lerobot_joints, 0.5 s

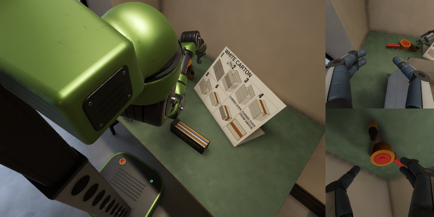R joints -14 28 83 -22 -70 -111, 730 -58 149, 31 35 -88, -71 70 3, 91, tips 0 -55 145, 12 53 147, -12 53 147. L joints 44 -2 141 79 -111 66, 462 319 314, 86 -11 -50, -13 -99 0, 60, tips 0 39 146, 12 -38 147, -12 -38 147. Torso joints 609. Base. Camera -102 -385 855, 49 31 -81, 54 -84 0
{"right_j1.pos": -14.2, "right_j2.pos": 28.4, "right_j3.pos": 83.0, "right_j4.pos": -21.5, "right_j5.pos": -70.2, "right_j6.pos": -111.0, "right_grip.pos": 72, "right_thumb_x.pos": 0.0, "right_thumb_y.pos": -54.6, "right_thumb_z.pos": 145.3, "right_index_x.pos": 11.5, "right_index_y.pos": 53.5, "right_index_z.pos": 147.0, "right_middle_x.pos": -11.5, "right_middle_y.pos": 53.4, "right_middle_z.pos": 146.8, "left_j1.pos": 44.4, "left_j2.pos": -2.4, "left_j3.pos": 141.0, "left_j4.pos": 78.9, "left_j5.pos": -110.7, "left_j6.pos": 65.5, "left_grip.pos": 47, "left_thumb_x.pos": 0.0, "left_thumb_y.pos": 38.8, "left_thumb_z.pos": 145.6, "left_index_x.pos": 11.5, "left_index_y.pos": -37.7, "left_index_z.pos": 147.0, "left_middle_x.pos": -11.5, "left_middle_y.pos": -37.9, "left_middle_z.pos": 146.8, "t1.pos": 609.1, "forward.pos": 0.0, "left.pos": 0.0, "turn_left.pos": 0.0}

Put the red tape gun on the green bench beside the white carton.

{"right_j1.pos": -13.5, "right_j2.pos": 31.7, "right_j3.pos": 68.5, "right_j4.pos": -7.8, "right_j5.pos": -47.5, "right_j6.pos": -119.7, "right_grip.pos": 100, "right_thumb_x.pos": 0.0, "right_thumb_y.pos": -75.0, "right_thumb_z.pos": 145.4, "right_index_x.pos": 11.5, "right_index_y.pos": 73.8, "right_index_z.pos": 147.1, "right_middle_x.pos": -11.5, "right_middle_y.pos": 73.8, "right_middle_z.pos": 146.9, "left_j1.pos": 44.5, "left_j2.pos": -2.5, "left_j3.pos": 141.0, "left_j4.pos": 78.9, "left_j5.pos": -110.7, "left_j6.pos": 65.5, "left_grip.pos": 47, "left_thumb_x.pos": 0.0, "left_thumb_y.pos": 39.1, "left_thumb_z.pos": 145.7, "left_index_x.pos": 11.5, "left_index_y.pos": -38.0, "left_index_z.pos": 147.0, "left_middle_x.pos": -11.5, "left_middle_y.pos": -37.6, "left_middle_z.pos": 146.8, "t1.pos": 609.1, "forward.pos": 0.1, "left.pos": 0.0, "turn_left.pos": 0.0}
